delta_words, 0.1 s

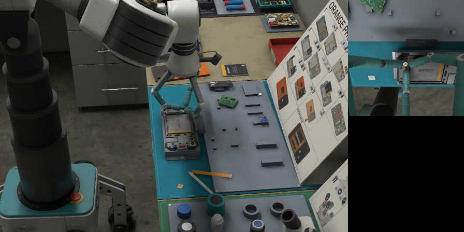R 22 948 1200, 0 100 1, -42 1 -91, 15, tips 0 -14 168, 12 7 168, -11 7 168. Base. Camera 958, 0 62 78, 100 0 0

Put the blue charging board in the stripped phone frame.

R up 9 tipaway 0 close 1t500501499i500500500m501500500 B500500500
